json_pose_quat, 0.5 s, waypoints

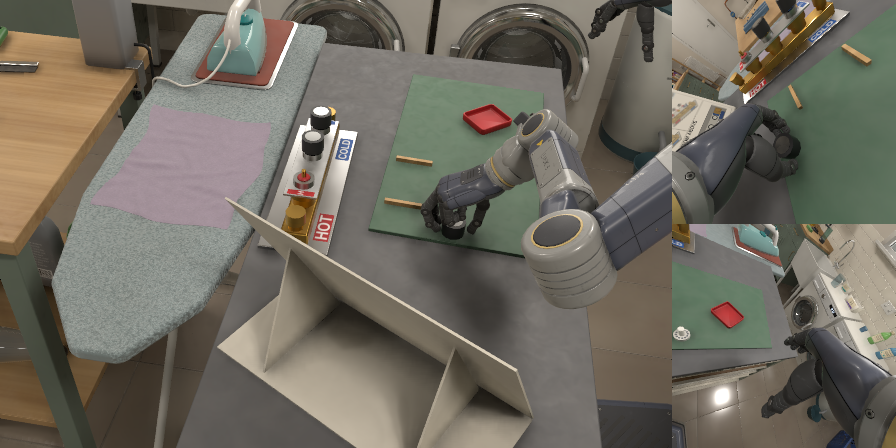R 467 -159 200, 0 0 -100, 100 0 0, 96, tips 15 -12 123, 21 106 124, 4 106 125, -13 107 122, -28 104 102. L 444 306 26, 0 0 -100, -78 -62 0, 43, tips 14 -17 124, 24 -75 125, 6 -76 125, -10 -42 57, -22 -41 52. Base. Camera -121 1122 893, 54 -51 -67, -67 -74 3
{"right": {"position": [0.467, -0.159, 0.200], "rotation": [0.000, -0.707, -0.707, 0.001], "gripper": 0.096, "thumb": [0.015, -0.012, 0.123], "index": [0.021, 0.106, 0.124], "middle": [0.004, 0.106, 0.125], "ring": [-0.013, 0.107, 0.122], "little": [-0.028, 0.104, 0.102]}, "left": {"position": [0.444, 0.306, 0.026], "rotation": [0.000, -0.900, 0.436, 0.002], "gripper": 0.043, "thumb": [0.014, -0.017, 0.124], "index": [0.024, -0.075, 0.125], "middle": [0.006, -0.076, 0.125], "ring": [-0.010, -0.042, 0.057], "little": [-0.022, -0.041, 0.052]}, "base": [0.000, 0.000, 0.000]}

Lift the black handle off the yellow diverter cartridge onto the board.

{"right": {"position": [0.467, -0.159, 0.201]}, "left": {"position": [0.469, 0.316, 0.079], "gripper": 0.050, "thumb": [0.015, -0.014, 0.124], "index": [0.024, -0.079, 0.125], "middle": [0.006, -0.080, 0.125], "ring": [-0.010, -0.042, 0.063], "little": [-0.022, -0.039, 0.058]}}
